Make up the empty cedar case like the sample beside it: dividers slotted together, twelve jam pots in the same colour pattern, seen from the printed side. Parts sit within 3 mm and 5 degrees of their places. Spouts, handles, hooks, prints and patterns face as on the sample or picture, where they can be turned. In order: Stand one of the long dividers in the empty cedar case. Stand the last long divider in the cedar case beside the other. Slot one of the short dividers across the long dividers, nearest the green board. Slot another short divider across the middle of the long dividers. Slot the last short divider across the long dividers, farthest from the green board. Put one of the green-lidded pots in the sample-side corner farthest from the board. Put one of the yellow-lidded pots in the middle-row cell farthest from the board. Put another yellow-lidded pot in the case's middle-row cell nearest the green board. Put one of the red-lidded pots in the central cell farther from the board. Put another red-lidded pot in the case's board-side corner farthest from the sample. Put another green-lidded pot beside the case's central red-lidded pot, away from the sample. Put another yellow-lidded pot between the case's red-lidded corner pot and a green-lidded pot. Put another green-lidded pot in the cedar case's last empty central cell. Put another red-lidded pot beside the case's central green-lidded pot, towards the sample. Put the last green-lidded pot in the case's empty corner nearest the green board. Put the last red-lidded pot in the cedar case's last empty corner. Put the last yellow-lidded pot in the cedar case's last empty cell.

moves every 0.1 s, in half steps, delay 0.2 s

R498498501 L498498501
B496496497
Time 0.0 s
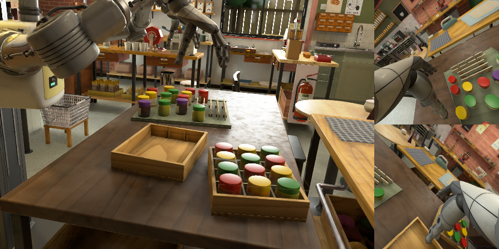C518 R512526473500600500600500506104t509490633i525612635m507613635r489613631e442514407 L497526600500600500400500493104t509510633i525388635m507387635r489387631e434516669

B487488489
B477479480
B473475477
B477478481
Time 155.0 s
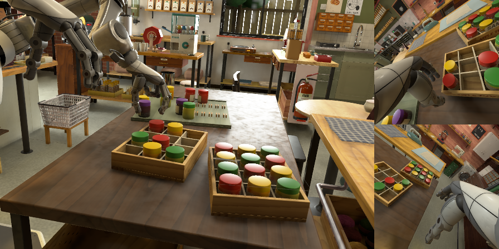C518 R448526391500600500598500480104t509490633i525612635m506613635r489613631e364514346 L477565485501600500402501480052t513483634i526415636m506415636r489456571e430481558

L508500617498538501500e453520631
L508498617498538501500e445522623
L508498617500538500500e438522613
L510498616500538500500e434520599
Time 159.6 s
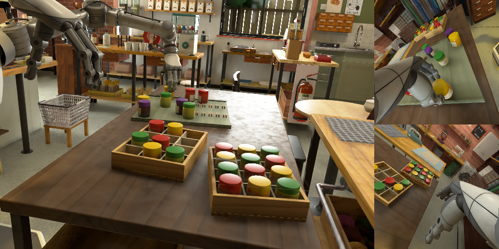C518 R448526391500600500598500480104t509490633i525612635m506613635r489613631e364514346 L486573603500600500468500595044t514480635i526420636m506420636r489456571e398501622

Li499502499m500506499
Lm500506499
Lt501496499i499503499m500501499
Lt501489498i500507499m500503499r500500499
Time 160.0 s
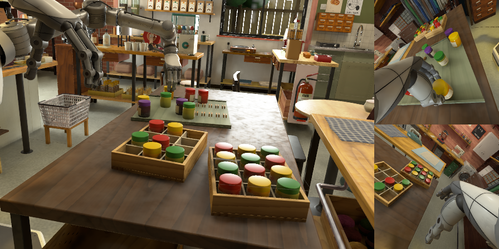C518 R448526391500600500598500480104t509490633i525612635m506613635r489613631e364514346 L486573603500600500468500595040t513481635i526424636m506426636r489456571e398501622

Lt501484497i500509499m500505498r500500497
L498492499t501486498m500506498
L498482499t501486498m500506498r500500497
L497464497t501486498r500500497
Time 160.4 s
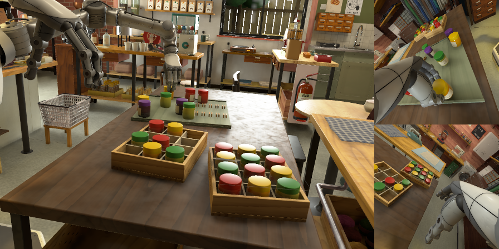C518 R448526391500600500598500480104t509490633i525612635m506613635r489613631e364514346 L486573603500600500468500595037t514479634i526425636m507426635r489456569e398501622

L497442489500498500500t501485497i498509498m500506498r500500497
L496426472500496500500t501484497m500507498r500499497e488474495
L494426452500492500500t501483497i498510498r500499497e488470495
L493440427500488500500t501481496i499511497m500508497r500499497e487474498
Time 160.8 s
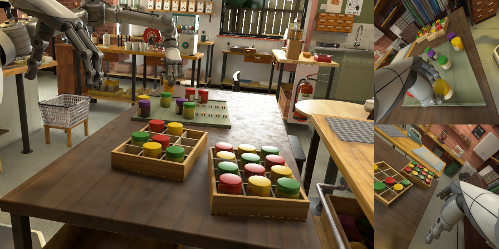C518 R448526391500600500598500480104t509490633i525612635m506613635r489613631e364514346 L486564601500600500467500595037t514479634i526425636m507426635r489456565e396499623

L491464407500484500500t501481496r500499497e489480499
L491484394500480500500t501481496e494484495
L490494388500476500500t502481496r500499498e500484492
L491496386498474499500t502481497r500499499e505482488
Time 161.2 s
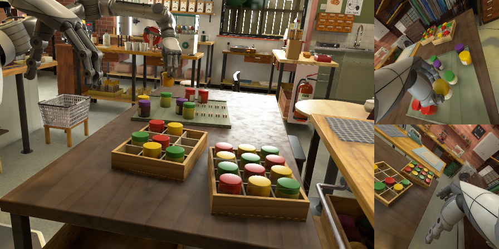C518 R448526391500600500598500480104t509490633i525612635m506613635r489613631e364514346 L485554585500600500458500591037t514479634i526426635m507427635r489455562e392493623

L489496386498472499500t502481497e511476482
L489496386499472498500t502481496
L491498386499472498500t502481496
L491498386498472499500t502481496
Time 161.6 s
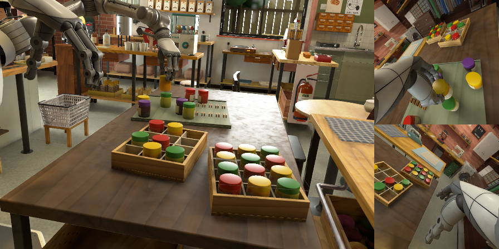C518 R448526391500600500598500480104t509490633i525612635m506613635r489613631e364514346 L484554561500600500441500581037t514479634i526426635m507427635r489454560e393489621

L489498386498472501500t502481496e539464449
L489498386500472500500t502481496m499507498
L491498386499472498500t502481496
L492500388499472498500t502481496
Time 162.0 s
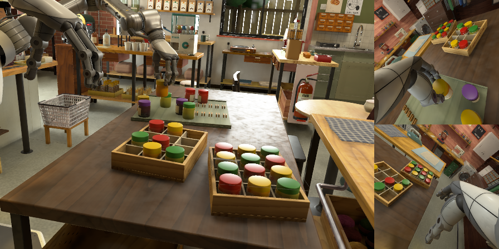C518 R448526391500600500598500480104t509490633i525612635m506613635r489613631e364514346 L483554537499600500426499567037t514479634i526426635m507427635r489454560e399482613

L492500388499472498500t502481496m500507498e554480421
L492500388499472498500t502481496e555480411
L492498388498472499500t502481496e552484403
L492498388498472501500t502481496e549486398
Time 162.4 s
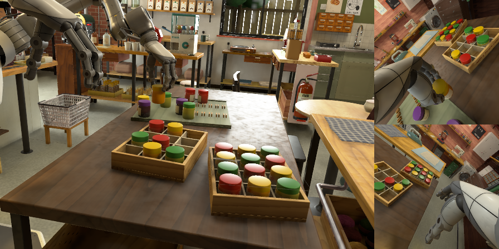C518 R448526391500600500598500480104t509490633i525612635m506613635r489613631e364514346 L482554513500600501414500550037t514479634i526425635m506427635r489454560e409476598

L490496388500472500500t502481496e544488389
L490496390499472498500t502481496i498511497e539490384
L490498390499476498500e532494382
L492500396498480501500e524496384
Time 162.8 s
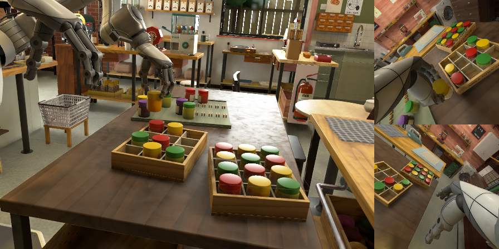C518 R448526391500600500598500480104t509490633i525612635m506613635r489613631e364514346 L480554488500600501405499531037t514479634i526425635m507427635r489454560e419473577

L492504411498484501500e516502399
L494506431499488498500
L495508456499492498500
L495506476
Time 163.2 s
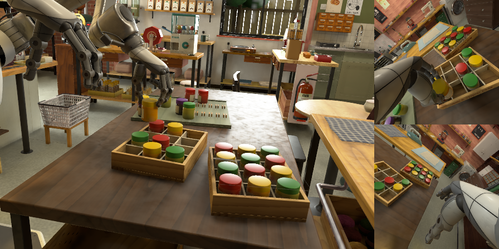C518 R448526391500600500598500480104t509490633i525612635m506613635r489613631e364514346 L479555467499600500402499517037t514479634i526425635m507427635r489454560e425471553

L496504493499498498500
L498500501
hold
hold
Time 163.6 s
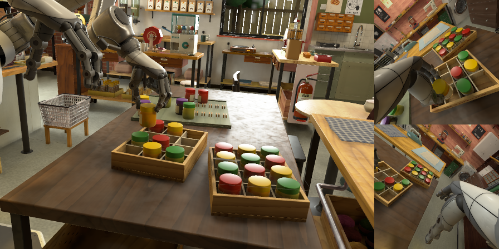C518 R448526391500600500598500480104t509490633i525612635m506613635r489613631e364514346 L479557462500600500401500514037t514479634i526425635m507427635r489454560e426472546

hold
hold
L500498506
hold
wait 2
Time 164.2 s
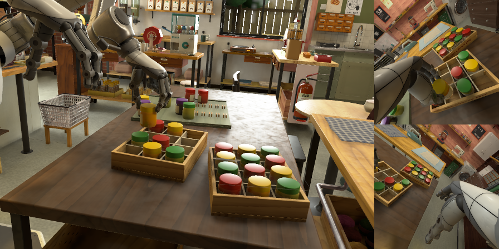C518 R448526391500600500598500480104t509490633i525612635m506613635r489613631e364514346 L479557462500600500401500514037t514479634i526425635m507427635r489454560e426472546

L499504502
L499512502
L499524504498500501500
L501534504
L501540502498502501500
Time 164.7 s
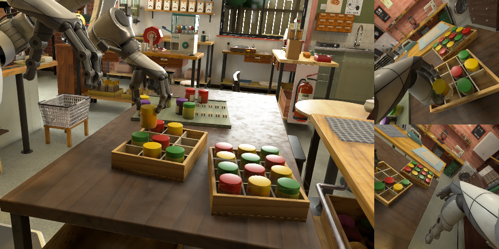C518 R448526391500600500598500480104t509490633i525612635m506613635r489613631e364514346 L479558462500600500401500514037t514479634i526425635m507427635r489454560e426473546

L499542502e514524490
L499540502
L498534501
L499524502
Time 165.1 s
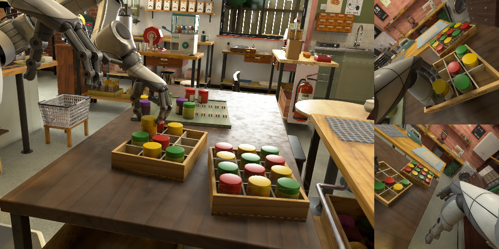C518 R448526391500600500598500480104t509490633i525612635m506613635r489613631e364514346 L480567463500600499401500515037t514479634i526425635m507427635r489454560e429478546

L499514502
hold
hold
hold
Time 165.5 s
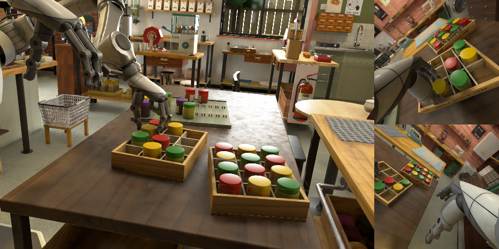C518 R448526391500600500598500480104t509490633i525612635m506613635r489613631e364514346 L480573462500600499401500515037t514479634i526425635m507427635r489454560e431482545

hold
Lt501491499i499506499m500503499
Lt500499500i500501500m500501500
Lt500501500i500499500m500499500
hold
Lt500500499i500499500m500499500
Lt500501500i500499500m500499500
Lt499504500i500494500m500495500
Lt499506500i500492500m500490500r500502505
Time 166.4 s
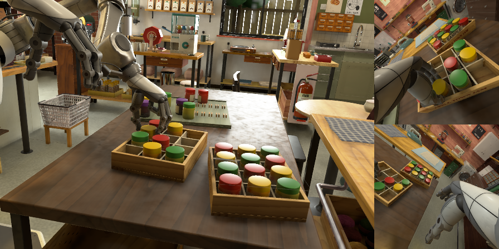C518 R448526391500600500598500480104t509490633i525612635m506613635r489613631e364514346 L480573462500600499401500515041t513481634i526424636m507425636r489454560e431482545

Lt500503500r500501506
Lt500499500r500501507
Lr500501506
Lr500501505
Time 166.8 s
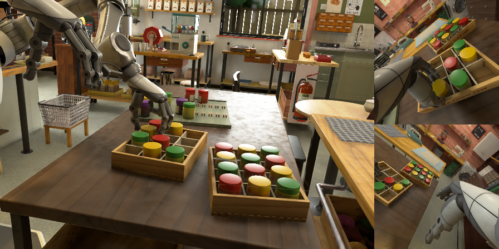C518 R448526391500600500598500480104t509490633i525612635m506613635r489613631e364514346 L480573462500600499401500515054t513486634i526416636m507416636r489455565e431482545

L499494502t500499500r500501503
L499484502
L497472505
L497462511500504500500
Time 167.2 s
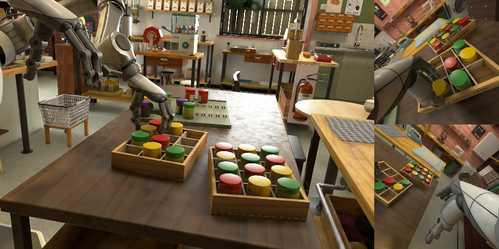C518 R448526391500600500598500480104t509490633i525612635m506613635r489613631e364514346 L480572462500600499401500515052t513484634i526416636m507415636r489456571e431482545

L499464525500510500500
L501478546500520500500e493490552
L504492568500528500500e491496576
L505498588500532500500
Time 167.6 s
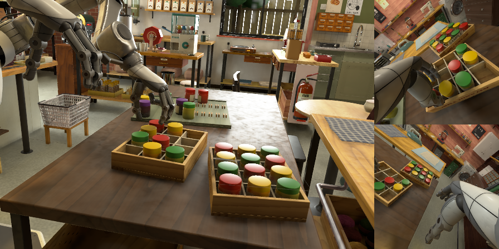C518 R448526391500600500598500480104t509490633i525612635m506613635r489613631e364514346 L480565466500600499402500520052t513483634i526415636m507415636r489457571e429478549

L505498601500536500500
L503498608500536500500e474508608
L503498610500536500500e465502600
L503498610501536502500e462500589
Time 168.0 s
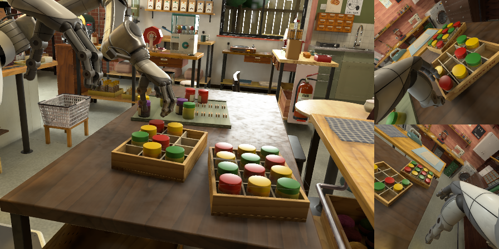C518 R448526391500600500598500480104t509490633i525612635m506613635r489613631e364514346 L481565484500600500410500544052t513483634i526415636m507415636r489457571e426478569

L505498609501536502500e460506583
L505500609500536500500e460510575
L506500611500536500500e461508564
L505498609500536500500e465514558
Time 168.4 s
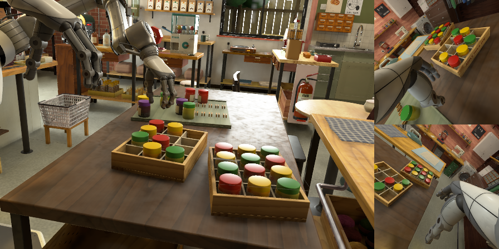C518 R448526391500600500598500480104t509490633i525612635m506613635r489613631e364514346 L482565508500600500425500566052t513483634i526415636m507415636r489457571e417479590

L505498607502536499500
L505500607502536501500
L505500607502536501500
L503498608502538501500
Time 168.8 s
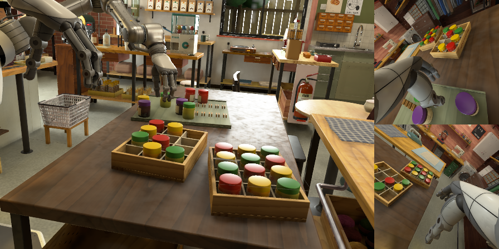C518 R448526391500600500598500480104t509490633i525612635m506613635r489613631e364514346 L483565531501600499445501583052t513483634i526415636m507415636r489457571e408483605

L503498608502538501500e489534526
L502498606502538501500e498528515
L504498597502536501500e506524507
L504498582501534502500e514522498
